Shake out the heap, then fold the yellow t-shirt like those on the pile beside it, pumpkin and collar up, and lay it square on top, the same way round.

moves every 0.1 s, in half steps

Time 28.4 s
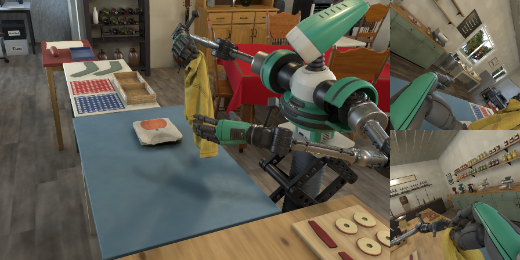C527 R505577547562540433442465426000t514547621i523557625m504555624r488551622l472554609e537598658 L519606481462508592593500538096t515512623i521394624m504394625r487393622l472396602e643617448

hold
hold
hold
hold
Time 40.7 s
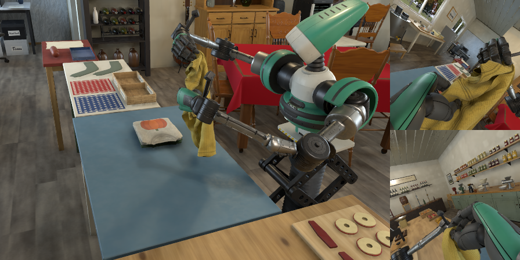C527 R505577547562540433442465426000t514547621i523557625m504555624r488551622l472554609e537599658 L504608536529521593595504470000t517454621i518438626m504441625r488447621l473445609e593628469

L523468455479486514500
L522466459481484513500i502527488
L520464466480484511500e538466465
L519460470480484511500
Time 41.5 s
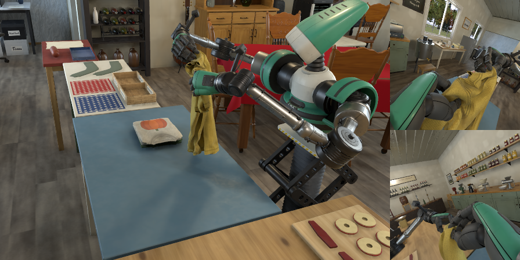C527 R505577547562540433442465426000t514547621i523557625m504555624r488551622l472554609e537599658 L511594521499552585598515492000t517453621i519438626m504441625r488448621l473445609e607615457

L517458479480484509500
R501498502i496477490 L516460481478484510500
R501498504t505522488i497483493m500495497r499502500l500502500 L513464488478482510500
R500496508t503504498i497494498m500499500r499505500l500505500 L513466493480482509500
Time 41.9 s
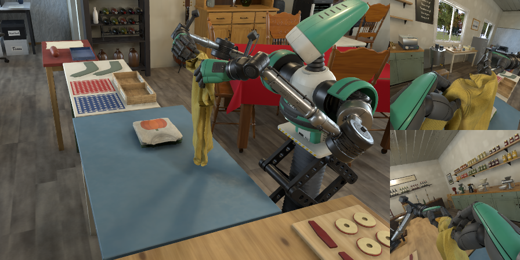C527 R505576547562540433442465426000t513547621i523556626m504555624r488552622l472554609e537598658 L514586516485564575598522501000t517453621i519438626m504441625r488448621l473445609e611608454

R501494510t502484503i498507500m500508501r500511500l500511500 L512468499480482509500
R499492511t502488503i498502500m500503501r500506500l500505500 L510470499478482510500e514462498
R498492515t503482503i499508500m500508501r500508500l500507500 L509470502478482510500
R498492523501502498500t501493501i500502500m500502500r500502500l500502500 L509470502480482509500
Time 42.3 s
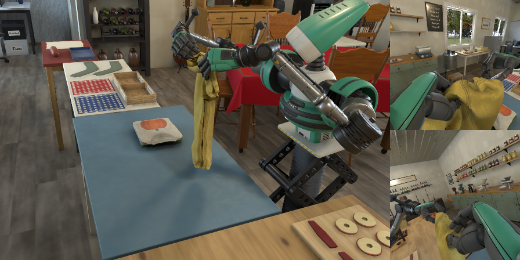C527 R505575550562540433442465426012t515534624i521560625m504561625r487561622l472562609e538598659 L515580516471573562595529510000t517453621i519438626m504441625r488448621l473445609e614601454

R496492538503508495500t500492500i500507500m500507500r500507500l500507500 L509472504479482508500
R495488553504514491500t499500500i500502500m500501500r500502500l500502500 L510470506479480508500
R494488564503516489500t499495500i500507500m500506500r500507500l500507500 L508470508482480509500
R495490569503516489500t500498500i500502500m500502500r500502500l500503500 L508470508482480509500
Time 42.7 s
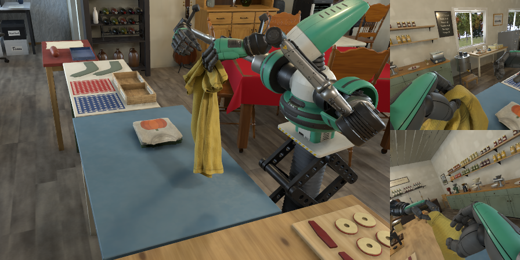C527 R503573559559537428434470431023t515528625i521566625m504566625r487566622l472568610e543598667 L516575516460578547591536518000t517453621i519438626m504441625r488448621l473445609e615595455

R495498569503516489500t500493500i500507500m500507500r500507500l501508500e541500547 L506474509481482507500
R495508567503514489500t500498500i500501500m500502500r500501500l501501500e543506547 L504478509483484505500
R494516566501512487500t500494500i500506500m500506500r500506500l500506500e542512543 L502484508486486504500
R494526566499512488500t500498500i500501500m500502500r500502500l500501500e542518541 L502488508488488503500
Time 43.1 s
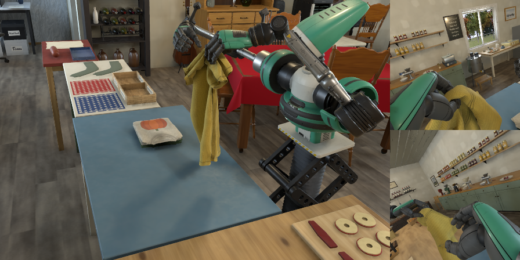C527 R502574573554534423425477438034t515523625i521571625m504571625r487571622l473574610e551599676 L517570517452581533587542524000t517453621i519438626m504441625r488448621l473445609e613590457

R496530565499510488500t500493500i500507500m500507500r500507500l500507500 L503488510488488503500
R498534565499510488500t500498500i500501500m500501500r500501500l500501500 L503486512488488503500
R498536565498510486500t500494500i500506500m500506500r500506500l500506499 L503490512490488501500
R498538563499512488500t500490500i500510500m500510500r500510500l500510499 L501490510490488503500
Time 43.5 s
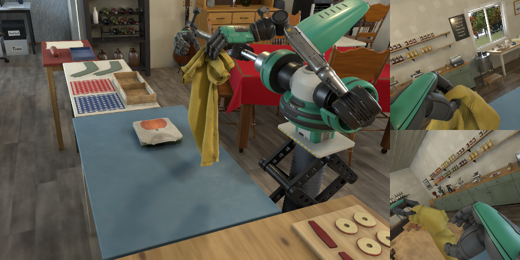C527 R501581586550528418419484444043t515518625i521576626m504576625r487576622l472578610e560605684 L517568518448583522584546528000t517453621i519438626m504441625r488448621l473445609e611585460

R496544557499512488500t500487500i500513500m500513500r500513500l501511500 L500492508490490503500
R499548552499512488500 L500492508492492502500
R501552549500512485500e540538520 L500494508492492500500e493480512
R500556548500512485500l500502499 L498496509492492500500e493480514
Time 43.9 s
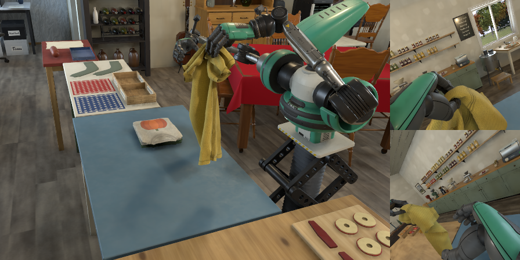C527 R500591597545523414413491452068t514505625i521588626m504589625r487589622l473589609e569612690 L517567520446583514582548530000t517453621i519438626m504441625r488448621l473445609e610582462

R499554544499514488500 L498496509494492500500e497482511
R499554542499514488500e538540511 L498496509494492502500e493486512
R499544535499510490500l500499501 L500496506494494502500
R499534529500506492500 L499496504496496501500
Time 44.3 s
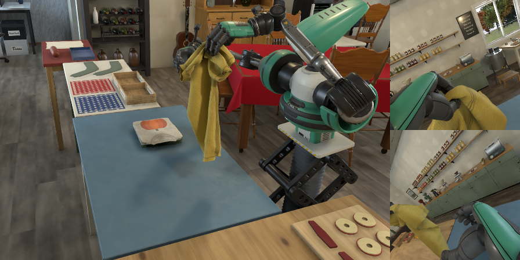C527 R500600605539518410408498460069t515505624i521589626m504589625r487589622l473591608e577620692 L517566521445583507580550532000t517453621i519438626m504441625r488448621l473445609e608579465

R500520516501504496500l500499501
Rl500501500
hold
hold
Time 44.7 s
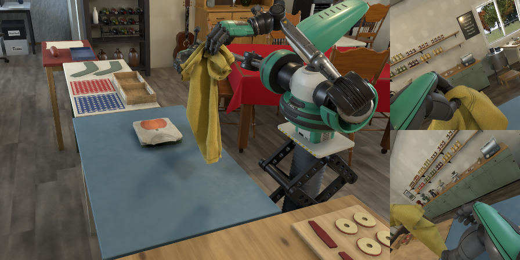C527 R500604607537517409407500462069t515504624i521589626m504589625r487589622l473591609e579621693 L516566521445583506580551533000t517453621i519438626m504441625r488448621l473445609e608578465

hold
hold
hold
hold
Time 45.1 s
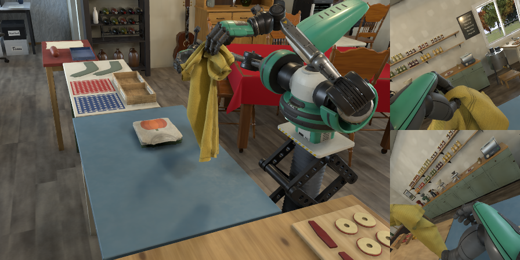C527 R500604608537518409407500462069t515504624i521589626m504589625r487589622l473591609e579621693 L516566522445583506580551533000t517453621i519438626m504441625r488448621l473445609e608578465

hold
hold
hold
hold
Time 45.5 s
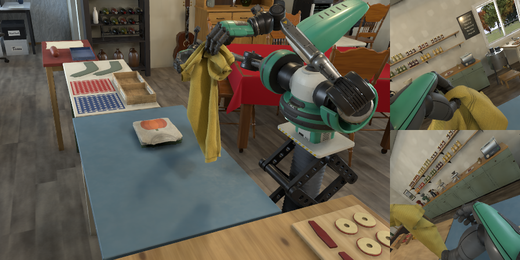C527 R500604607537518409407500462069t515504624i521589626m504589625r487589622l473591609e579621693 L516566521445583506580551533000t517453621i519438626m504441625r488448621l473445609e608578465

hold
hold
hold
hold
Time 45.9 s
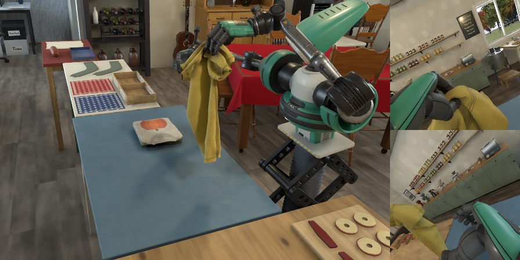C527 R500604607537518409407500462069t515504624i521589626m504589625r487589622l473591609e579621693 L516566521445583506580551533000t517453621i519438626m504441625r488448621l473445609e608578465

hold
hold
hold
hold
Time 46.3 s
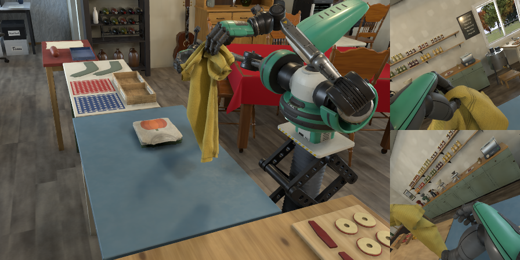C527 R500604607537518409407500462069t515504624i521589626m504589625r487589622l473591609e579621693 L516566521445583506580551533000t517453621i519438626m504441625r488448621l473445609e608578465

hold
hold
hold
hold
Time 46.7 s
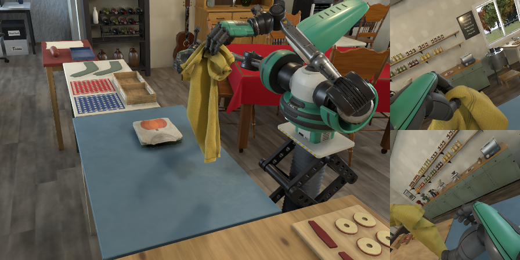C527 R500604607537518409407500462069t515504624i521589626m504589625r487589622l473591609e579621693 L516566521445583506580551533000t517453621i519438626m504441625r488448621l473445609e608578465

hold
L504500491499504498500
L507502480498512499500
L510502466498520499500
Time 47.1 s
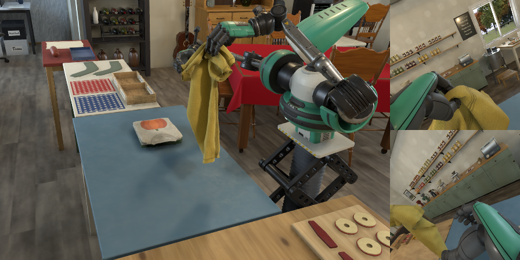C527 R500604608537518409407500462069t515504624i521589626m504589625r487589622l473591609e579621693 L517566519446584508582550528000t517453621i519438626m504441625r488448621l473445609e609580463

R502498499 L513502462497526497500
L512504458497528495500
L512504458497528495500
L511504456497528497500
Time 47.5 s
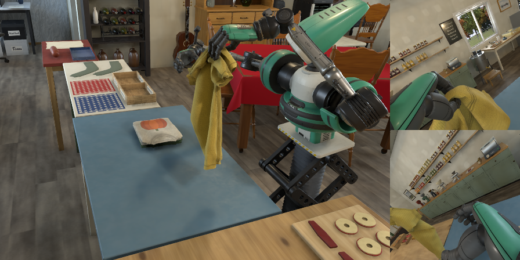C527 R500604608537518409407500462069t515504624i521589626m504589625r487589622l473591609e579621693 L520567511451586516587548510000t518453621i519438626m504441625r488448621l473445609e615586458

L511504456497530497500
L513504455499530496500
L511504456498528494500e521520486
L511504456497528495500
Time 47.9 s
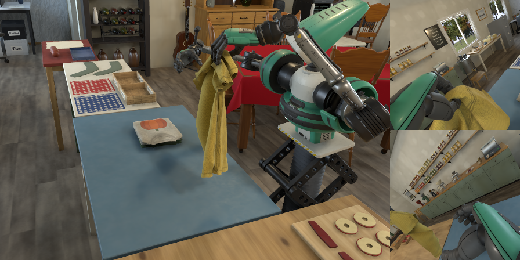C527 R500603607537518409407500462069t515504624i521589626m504589625r487589622l473591609e579621693 L522569502458588524589545491000t518453621i519438626m504441625r488448621l473445609e620592454

L512502458497530497500
L512504458497530497500
L512508458497528497500
L512512458495528497500
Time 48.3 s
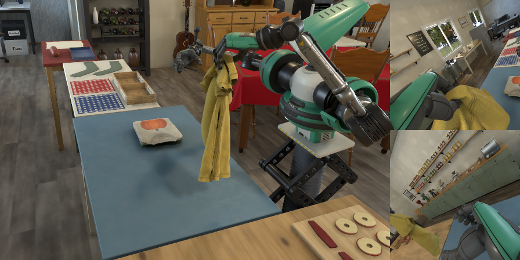C527 R500604608537518409407500462069t515504624i521589626m504589625r487589622l473591609e579621693 L525570493466589530586543472000t518453621i519438626m504442625r488448621l473445609e620595453

L512514458495528497500
L510518460493530498500
L508522461493530498500
L508524461493528498500
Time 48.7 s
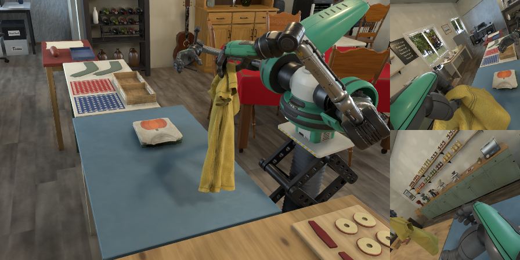C527 R500604608537518409407500462069t515504624i521589626m504589625r487589622l473591609e579621693 L527574485473591532578540452000t519453621i519438626m504442625r488448621l473445609e618598453

L510524460494528500500
L510524460494528500500
L510524460493528498500
L509522463493528498500e480492509
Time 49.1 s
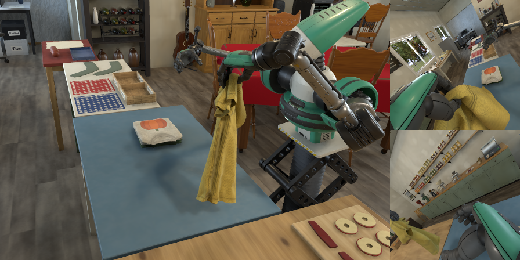C527 R500604608537518409407500462069t515504624i521589626m504589625r487589622l473591609e579621693 L530580477481592533568537436000t519453621i519438626m504442625r488448621l473445609e615599454

L509520464495528497500
L508518469495524497500
L506514476496516499500m500512495
L505508486498508501500
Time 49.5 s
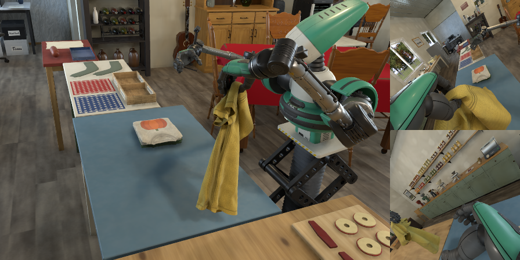C527 R500604608537518409407500462069t515504624i521589626m504589625r487589622l473591609e579621693 L531583471486594532558534426000t519453621i519438626m504443625r488448621l473445609e611598456

L503502495
Li501528488l500501500
L500498500498500499500r500501500
hold
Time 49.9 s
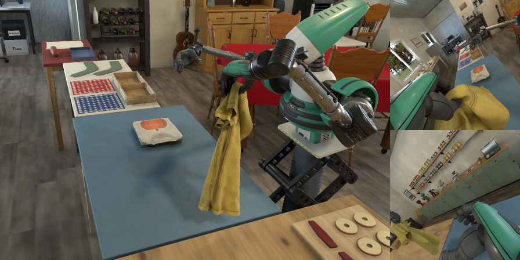C527 R500604608537518409407500462069t515504624i521589626m504589625r487589622l473591609e579621693 L532583471486594532557534425000t519453621i519438626m503444625r488448621l473446609e611598456

hold
Lt502469481
hold
hold
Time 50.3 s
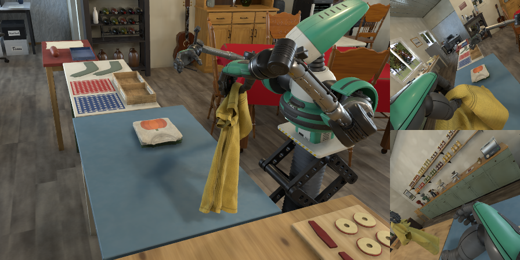C527 R500604608537518409407500462069t515504624i521589626m504589625r487589622l473591609e579621693 L531583470487594532557533425000t519453621i519438626m503444625r488449621l473446609e611597456

Lm501511495
hold
hold
Li501529488l500501500
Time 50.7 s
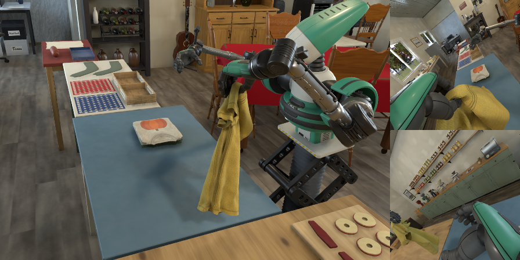C527 R500604608537518409407500462069t515504624i521589626m504589625r487589622l473591609e579621693 L531583471487594532557533425000t519453621i519438626m503445625r488449621l473446609e611597456

hold
hold
Lt501469480r500501500
Li499529487m501509495
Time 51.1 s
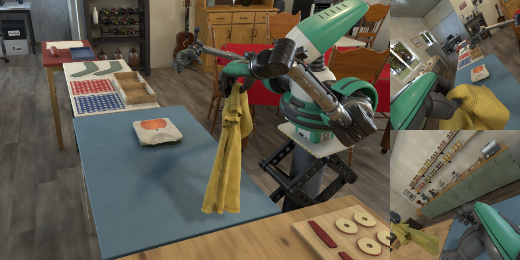C527 R500604608537518409407500462069t515504624i521589626m504589625r487589622l473591609e579621693 L531583471487594532557534425000t520453621i520438627m503446624r488449621l473447609e611597456

hold
hold
hold
hold
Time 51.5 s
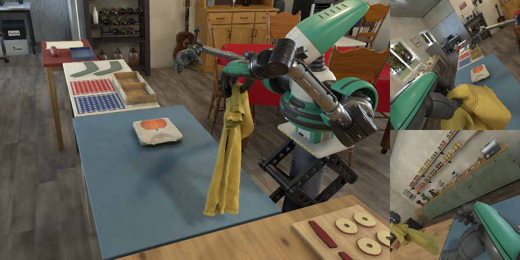C527 R500604608537518409407500462069t515504624i521589626m504589625r487589622l473591609e579621693 L531583471487594532557534425000t521453621i522438627m503449623r488450621l473447609e611597456

hold
hold
hold
hold
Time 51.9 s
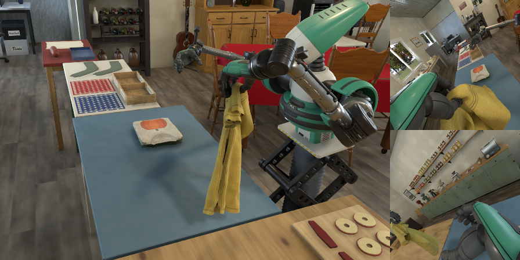C527 R500604608537518409407500462069t515504624i521589626m504589625r487589622l473591609e579621693 L531583471487594532557534425000t521453621i522438627m503449623r488450621l473447609e611597456

hold
hold
hold
hold
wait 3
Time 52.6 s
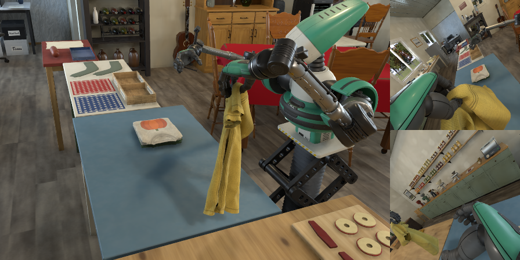C527 R500604608537518409407500462069t515504624i521589626m504589625r487589622l473591609e579621693 L531583471487594532557534425000t521453621i522438627m503449623r488450621l473447609e611597456

L497522505498502501500
L494544508492502502500
L491566513488504503500
L490574517484504502500
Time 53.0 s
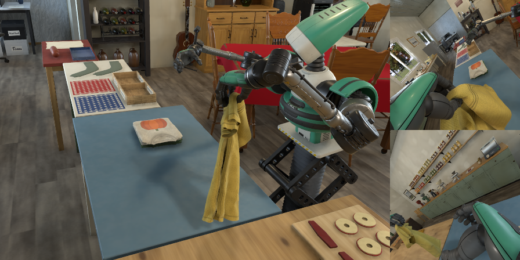C527 R500604608537518409407500462069t515504624i521589626m504589625r487589622l473591609e579621693 L530593472486595526555530422000t521453621i522438627m503449623r488450621l473447609e613602454

L485580529485502500500e518528489
L480576540487502499500
L476572550491502496500
L473568557490500494500
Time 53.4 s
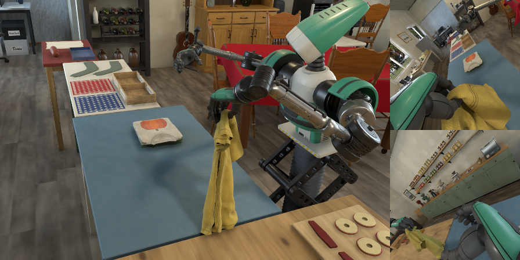C527 R500604608537518409407500462069t515504624i521589626m504589625r487589622l473591609e579621693 L526609481488598518555522419000t521453621i522438627m503449623r488450621l473447609e614607453

L471566561492500494500
L471564563493500496500
L471566563493500496500
L471564563490500494500e476510512
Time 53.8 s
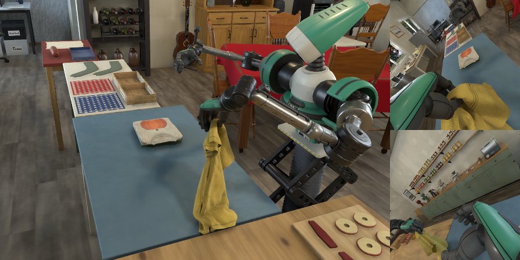C527 R500604608537518409407500462069t515504624i521589626m504589625r487589622l473591609e579621693 L519623493492599512556514418000t521453621i522438627m503449623r488450621l473447609e610612455

L470562566492500494500
L470560568493500496500
L470562568493500496500
L472562567493500496500
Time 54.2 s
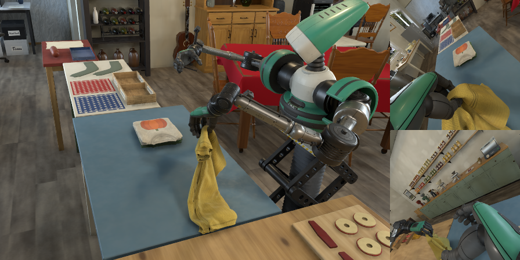C527 R500604608537518409407500462069t515504624i521589626m504589625r487589622l473591609e579621693 L514635505496600507556508417000t521453621i522438627m503449623r488450621l473447609e603614459

L472562567493500496500
L470562568493500496500e462510529
L470562566493500496500
L470560566493498498500
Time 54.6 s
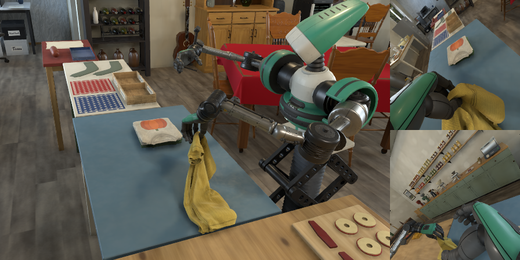C527 R500604608537518409407500462069t515504624i521589626m504589625r487589622l473591609e579621693 L507649520500600501556501417000t521453621i522438627m503449623r488450621l473447609e595617465

L472560565493498498500
L472562565495496497500
L472564565495496497500
L472564565495496497500
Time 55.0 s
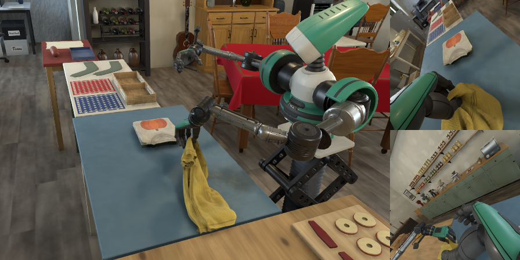C527 R500604608537518409407500462069t515504624i521589626m504589625r487589622l473591609e579621693 L501662533503600497558496419000t521453621i522438627m503449623r488450621l473447609e586621474

L472562565495496497500e463512555
L472564565495496497500e464510559
L472562565493496498500
L474566565493494498500
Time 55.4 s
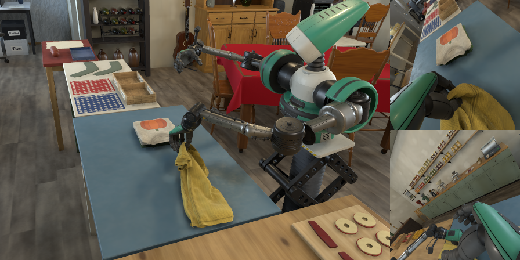C527 R500604608537518409407500462069t515504624i521589626m504589625r487589622l473591609e579621693 L496674545506600493560491420000t521453621i522438627m503449623r488450621l473447609e579624487

L473562563495492497500
L476562558495492497500
L478550551495494497500
L486540541
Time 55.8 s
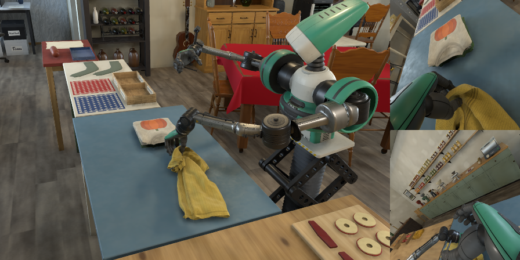C527 R500604608537518409407500462069t515504624i521589626m504589625r487589622l473591609e579621693 L490687558509599490563486424000t521453621i522438627m503449623r488450621l473447609e573628502

L492522523498498501500t500468480
hold
hold
hold
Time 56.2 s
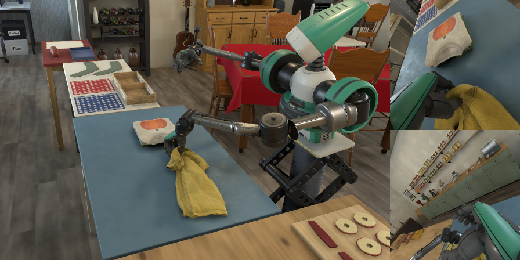C527 R500604608537518409407500462069t515504624i521589626m504589625r487589622l473591609e579621693 L490689560509599489564486424000t521452622i522438627m503449623r488450621l473447609e573629506

L500500500
Lt499471482i497528488m501505497r500499500
Lt497486492i498519493m501500500r500496501l499496500
L499498502t494505501i498507497m501494502r500492500l499492500
L499496502t494519502i499497498m501486502r500489500l501490500
L499494502t493514503i499502498m500492502r500494500l500494500
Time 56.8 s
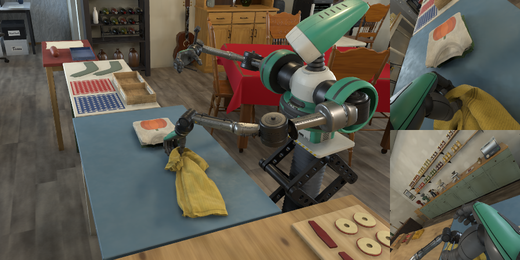C527 R500604608537518409407500462069t515504624i521589626m504589625r487589622l473591609e579621693 L489689560509599489564486424000t520456622i521439626m504445624r488444621l472442609e572629507

L499494502t495518502i500495500m500489501r500492500l500492500
Lt499506500i500498500m500497500r500496500l500495500
L501496502t500507500i500492500m500493500r500491500l500491500
L501496502t501501500i500497500m500498500r500496500l500497500
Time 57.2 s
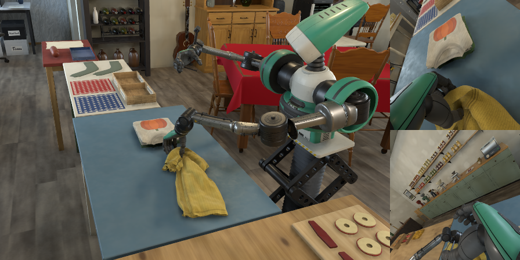C527 R500604608537518409407500462069t515504624i521589626m504589625r487589622l473591609e579621693 L489689560509599489564486424024t514473624i521435625m504434625r488434622l473432609e572628507

L499496502t501506500i500492500m500493500r500492500l500493500
Lt501509500i500491500m500491500r500491500l500491500
L500498500t500508500
Lm500496500
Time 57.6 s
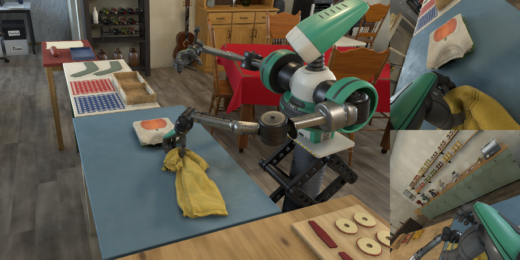C527 R500604608537518409407500462069t515504624i521589626m504589625r487589622l473591609e579621693 L489688561509599489564486424042t515482624i521425625m504424625r488424622l472422609e572628508

hold
hold
L501478502501496502500t500501500i500499500m500499500r500499500l500499500
L501456502502490501500t500502500i500498500m500498500r500498500l500498500
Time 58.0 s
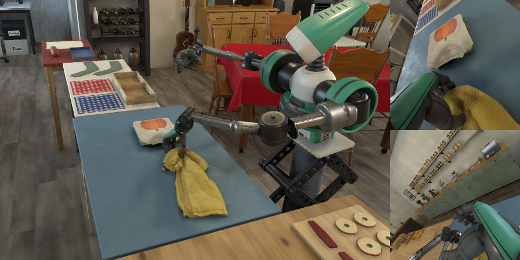C527 R500604608537518409407500462069t515504624i521589626m504589625r487589622l473591609e579621693 L489688561509599489564486424045t515483624i521423625m504423625r488422622l472421609e572628507

L502436499505484503500i500498500l500498500e501468465
L506432492505480505500t500502500
L513434480504474507500m500499500
L522440465503470505500
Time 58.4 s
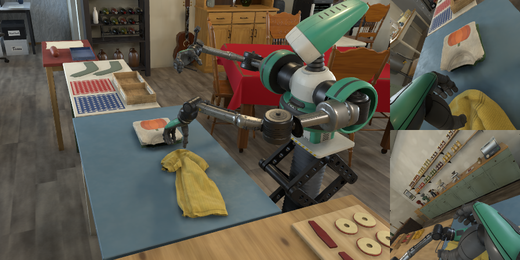C527 R500604608537518409407500462069t515504624i521589626m504589625r487589622l473591609e579621693 L490675560507600493573491432049t515485624i521421625m504421625r488421622l473419609e573621498

L531448451503468503500
L533452444503468503500
L535454443503468503500
L535456443503466503500e538470438
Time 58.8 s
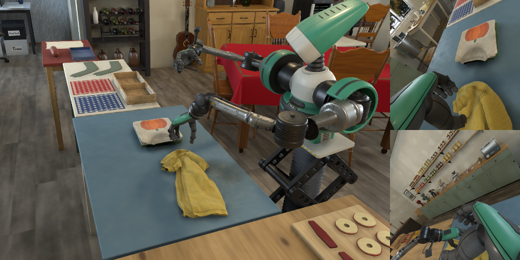C527 R500604608537518409407500462069t515504624i521589626m504589625r487589622l473591609e579621693 L497663549503600497588496453049t515486624i521421625m504421625r488421622l473419609e580616483

L536458441503466503500
L536460439501468504500
L537468437501468502500
L538474432501470502500
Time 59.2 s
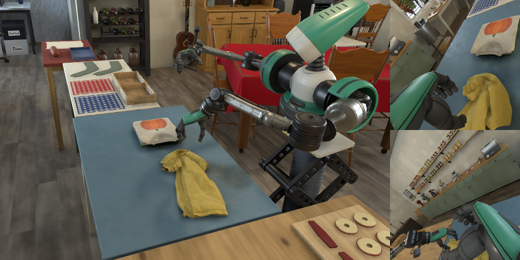C527 R500604608537518409407500462069t515504624i521589626m504589625r487589622l473591609e579621693 L504655537500600500597500475049t515486624i521421625m504421625r488421622l473419609e589611471

L539484428500470500500e549488452
L540492425499472498500e550488456
L540498423499472498500e551492460
L539500421499472498500
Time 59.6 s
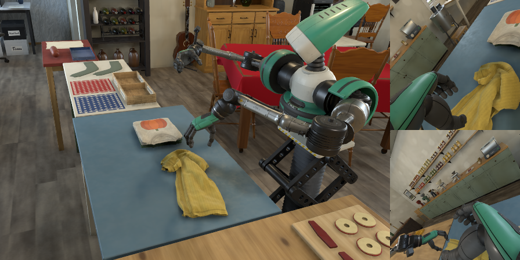C527 R500603608537518409407500462069t515504624i521589626m504589625r487589622l473591609e579621693 L512653522499600500600501496049t515486624i521421625m504421625r488421622l473419609e599609462

L541500421499472498500
L541500421499472498500
L541500421499472498500
L539500421499472498500
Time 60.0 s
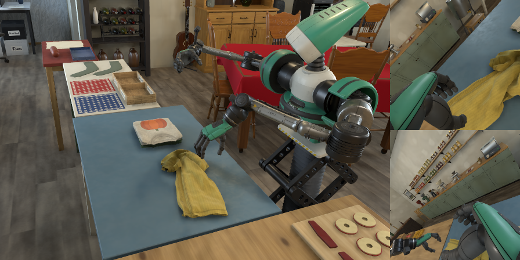C527 R500604608537518409407500462069t515504624i521589626m504589625r487589622l473591609e579621693 L520653507500600500599500514049t515486624i521421625m504421625r488421622l473419609e611610454

L540498423500472500500e558494477
L537500428500472500500
L533500438498478499500
L524500450499484498500
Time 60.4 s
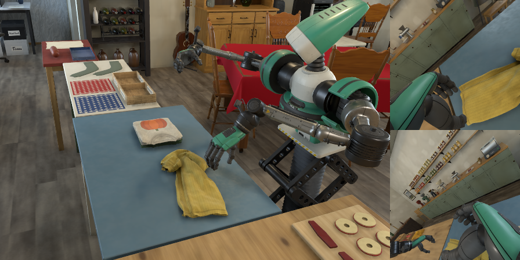C527 R500604608537518409407500462069t515504624i521589626m504589625r487589622l473591609e579621693 L528653491500600500594500534049t515486624i521421625m504421625r488421622l473419609e623610450

L513498472
L506500490500496500500
hold
L500500500
